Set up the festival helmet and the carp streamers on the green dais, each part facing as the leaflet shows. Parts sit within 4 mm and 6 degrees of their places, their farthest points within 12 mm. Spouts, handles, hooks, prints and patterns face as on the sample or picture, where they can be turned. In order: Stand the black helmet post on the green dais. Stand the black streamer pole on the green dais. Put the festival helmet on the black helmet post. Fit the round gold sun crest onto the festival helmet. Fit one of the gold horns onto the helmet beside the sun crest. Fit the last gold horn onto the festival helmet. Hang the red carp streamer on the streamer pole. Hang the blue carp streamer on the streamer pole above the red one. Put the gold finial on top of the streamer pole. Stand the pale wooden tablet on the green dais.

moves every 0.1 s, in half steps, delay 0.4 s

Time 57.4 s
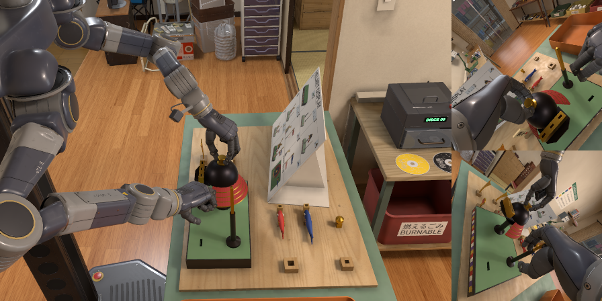C539 R477697429531594513555472578032t515523624i524570625m506570625r490541566l479539560e414614345 L490686468498600494405500531011t516467624i524440626m506443625r490457556l478458551e443646555

hold
L497494503
hold
L497496503
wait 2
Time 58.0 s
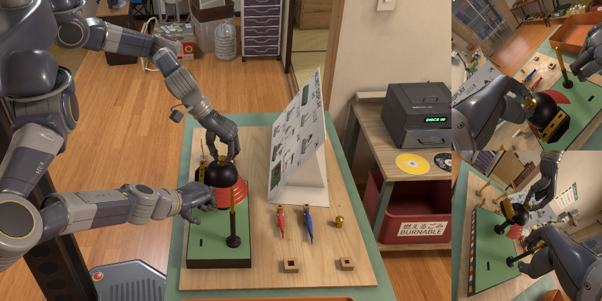C539 R477697429531594513555472578032t515523624i524570625m506570625r490541566l479539560e414614345 L490685468498600494405500531011t516467624i524440626m506443625r490457556l478458551e443646555

L494504502502502493500
L491512503506502487500t501487496m501500500
L491516503504502488500
L492516501502502493500
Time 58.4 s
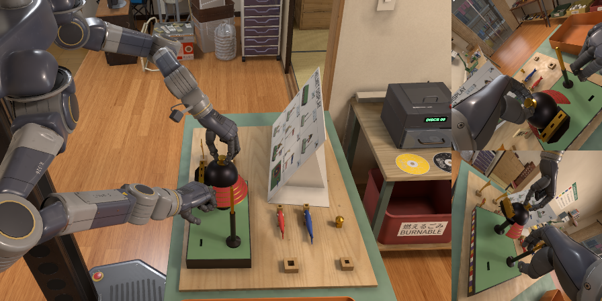C539 R477697429531594513555472578032t515523624i524570625m506570625r490541566l479539560e414614345 L489685468498600494405500531011t516467624i524440626m506443625r490457556l478458551e443646555

L496516501
L497516503
L496514501
L496510501
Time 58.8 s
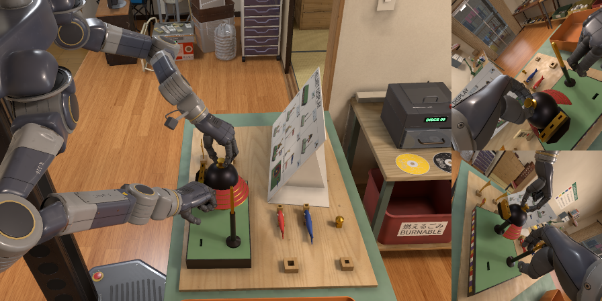C539 R477697429531594513555472578032t515523624i524570625m506570625r490541566l479539560e414614345 L489689469506600497406506532011t515467624i524440626m506442625r490457556l478458551e441648556

L496504501
hold
hold
L499498503500494500500
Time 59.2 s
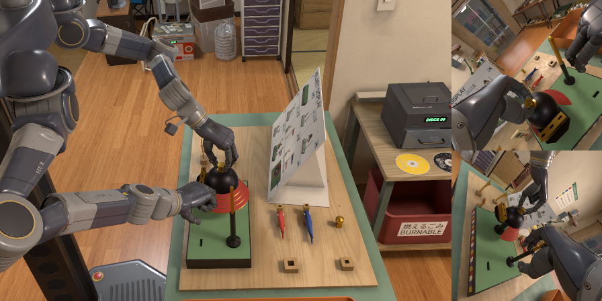C539 R477697429531594513555472578032t515523624i524570625m506570625r490541566l479539560e414614345 L489693469506600497406506533011t515467624i524440626m506442625r490457556l478458551e440650556

L499498503500490500500t502490497i499509497
L496498501t501497499i500503499
Lt500501500i500499500m500499500
Lt500502500i499497500m500498500
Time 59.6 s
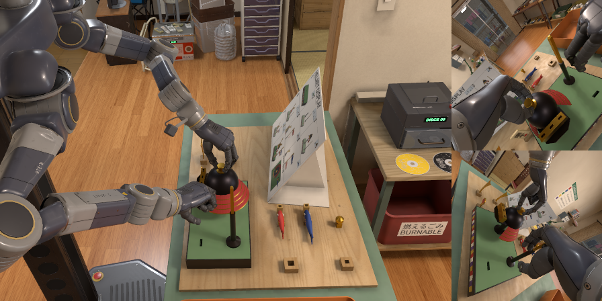C539 R477697429531594513555472578032t515523624i524570625m506570625r490541566l479539560e414614345 L489693469506600498405507531011t515467624i524440626m506442625r490457556l478458551e440650555

Lt500503500i499497500m500496500
Lt500504500i499496500m500495500
Lt500510500i500488499m500488500r500502504l500502503
Lt501508500i500491499r500501503l500501503
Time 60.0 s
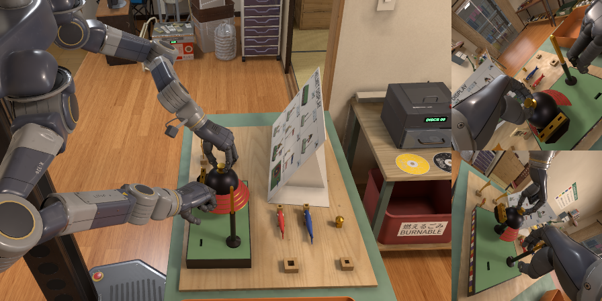C539 R477697429531594513555472578032t515523624i524570625m506570625r490541566l479539560e414614345 L489693469506600498404507528014t514469624i524438626m507441625r490457556l478458551e440651554

Lr500502507l501502506
Li500499500r500500504l501501503
Lr500501503l501502504
Lr500500502l501501503
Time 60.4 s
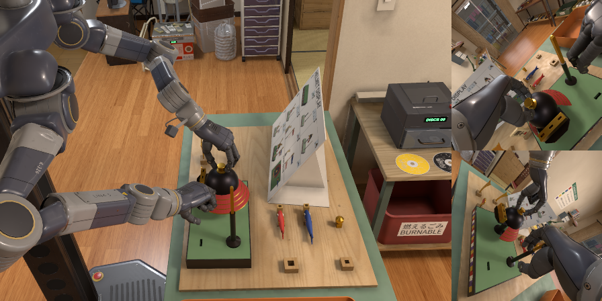C539 R477697429531594513555472578032t515523624i524570625m506570625r490541566l479539560e414614345 L489693469506600498404507528032t515477624i524429625m507430625r490458558l478459553e440651554

Lr500500502
Lr500500502
Lr500500502l500500501
hold
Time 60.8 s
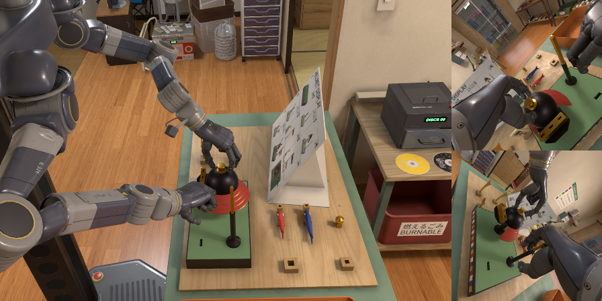C539 R477697429531594513555472578032t515523624i524570625m506570625r490541566l479539560e414614345 L489693469506600498404507528036t515479624i524427625m507428625r490459563l479461558e440651554

Lr500501501
L498496501
L498482501e509486501
L496464506
L491450522504496501500
L481448542508492499500t500497500i500504500m500503500
L471466569513490500500t500491500m500504500e491480535
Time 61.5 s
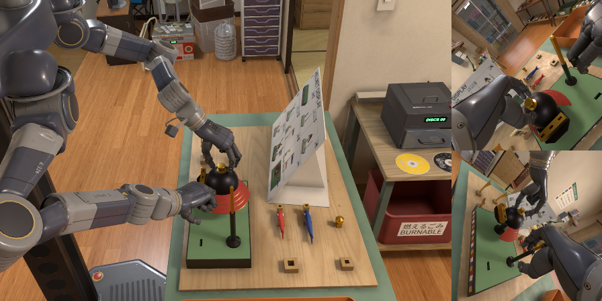C539 R477697429531594513555472578032t515523624i524570625m506570625r490541566l479539560e414614345 L489692469506600498404506528036t515479624i524427625m507428625r490460566l479461559e440651554

L463494591519486500500t500496500i500505500e478486548
L459514596523482501500t500497500i500505500m500504500e472496543
L455530587525480500500t500497500m500504500e474504530
L455556562526480502500t500497500i500504500m500504500e487514504
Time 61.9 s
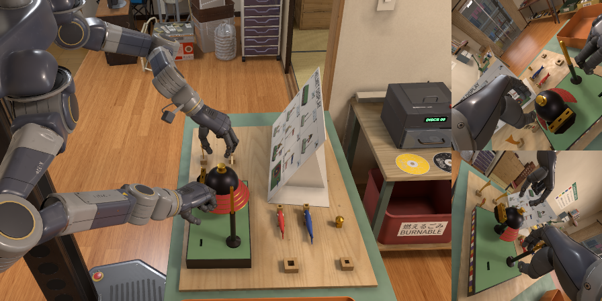C539 R477697428531594513555472578032t515523624i524570625m506570625r490541566l479539560e414614345 L485682478506600504403505524031t515476624i524430625m507430625r490460566l479461559e441645559

L458582537528478501500m500503500e499526479
L467598520523482501500t500498500i500502500e500534468
L478602510517488501500e495536472
L487596506t500497500i500502500m500501500e489530480
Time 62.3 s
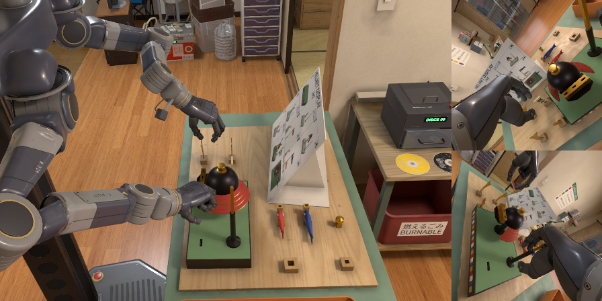C539 R477697429531594512555472578032t515523624i524570625m506570625r490541566l479539560e414614345 L476689496504597522401502510021t515471624i524435625m507435625r490460566l479461559e435646566

L493584504502498499500t500501500i501500500m500499500
L497566503t499501500i500499500m500500501
L498550501500500500500
L498538501m500501500
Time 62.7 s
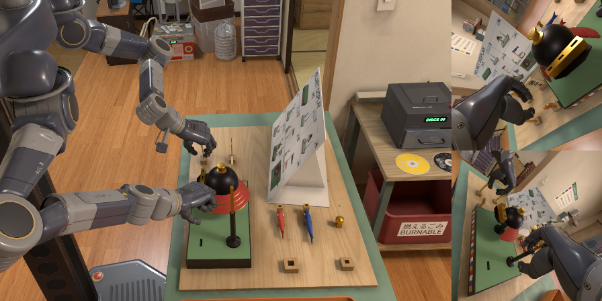C539 R477697428531594513555472578032t515523624i524570625m506570625r490541566l479539560e414614345 L471710499501594535400500501017t516469624i524437625m507436625r490460566l479461559e434653560

L498532501
L498518501
hold
hold
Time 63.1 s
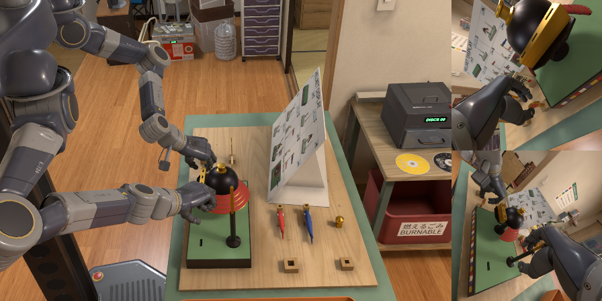C539 R477697429531594513555472578032t515523624i524570625m506570625r490541566l479539560e414614345 L471723500500594535400500500018t515470624i524437625m507436626r490460566l479461559e432658558

hold
L499498504
L500498506500498500500
hold
hold
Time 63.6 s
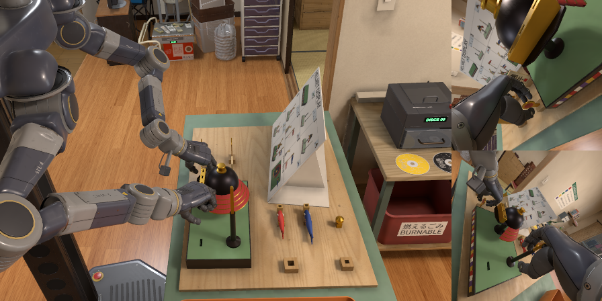C539 R477697429531594513555472578032t515523624i524570625m506570625r490541566l479539560e414614345 L471725500501594535400500500018t515470624i524437625m507437625r490460566l479461559e431658558

hold
Lt500496500i500505500m500505500
hold
Lt500496500i500505500m500505500
Lt500496500i500505500m500505500
Li500505500m500505500
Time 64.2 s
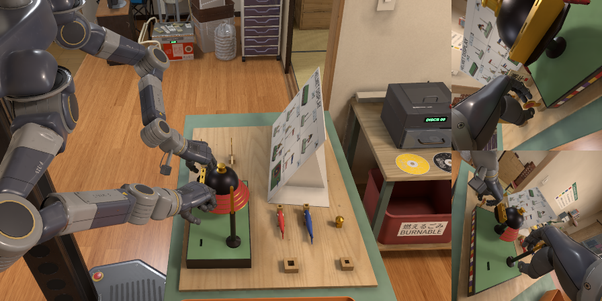C539 R477697429531594513555472578032t515523624i524570625m506570625r490541566l479539560e414614345 L471725500500594535400500499018t515470624i524437625m507437625r490460566l479461559e431658558

Lt500496500i500505500m500505500
Lt500496500i500506500m500505500
Lt500496500
Lt500498499i500502499m500501499
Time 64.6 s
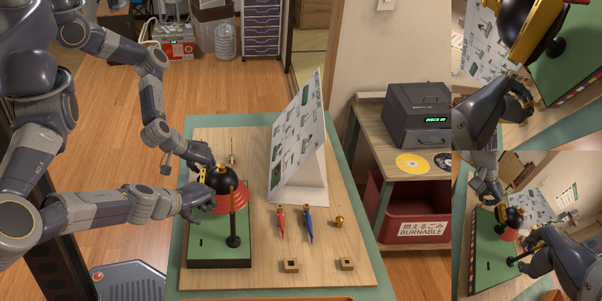C539 R477697429531594513555472578032t515523624i524570625m506570625r490541566l479539560e414614345 L471725500500594535400500499006t515465624i524443626m507444625r490460566l479461559e431658558

L497500503t501495498i499502498m499502498r500499498l500499498
Lr500500497
Lt501493498i499504499m499504499l501500497
Lm500504499r500500497l501500498
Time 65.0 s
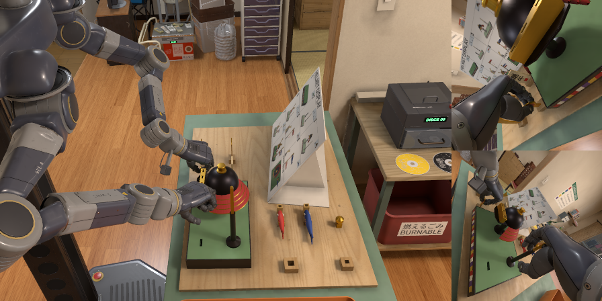C539 R477697429531594513555472578032t515523624i524570625m506570625r490541566l479539560e414614345 L471725500500594535400500499000t515463625i524448626m507448626r490460566l479461559e431658558

L498490501e508492499
L498476501r500499498l500499498
L498456501
L499436503
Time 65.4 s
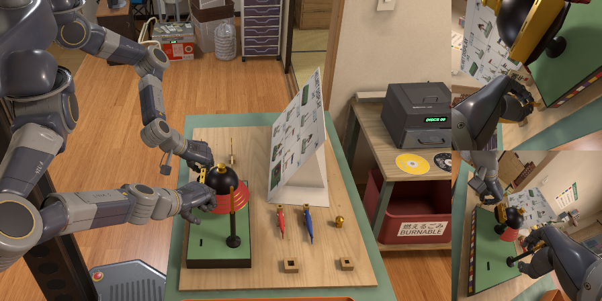C539 R477697429531594513555472578032t515523624i524570625m506570625r490541566l479539560e414614345 L471725500500594535400500499000t515462624i524447626m506448625r490460563l479461557e431658558

L496418501e516474509
L498402501e522468508
L501396496e523470501
L500396487500502500500e530474488
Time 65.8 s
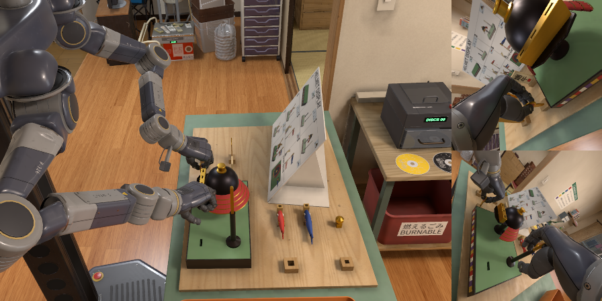C539 R477697429531594513555472578032t515523624i524570625m506570625r490541566l479539560e414614345 L471718500500594535400500499000t515463624i524448626m506448626r490459561l479460555e433655560

L501406466e540478463
L503426440500502500500e550482435
L505448416500502500500e551486413
L507468403500504500500e545488401
